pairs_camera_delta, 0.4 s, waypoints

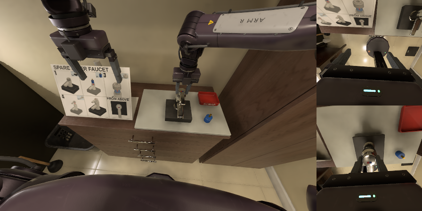R 120 -72 537, 0 63 78, 100 6 -4, 40. L -182 -89 331, 0 63 78, 99 10 -8, 110. Base. Camera 558, 0 -63 -78

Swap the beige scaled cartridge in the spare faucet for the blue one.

R: position x=+0 y=-6 z=-7 rotation rx=-0.1 ry=+0.1 rz=+0.0 grip=-40 | L: position x=+0 y=+0 z=+0 | base forward=+0 left=+0 turn_left=+0.0
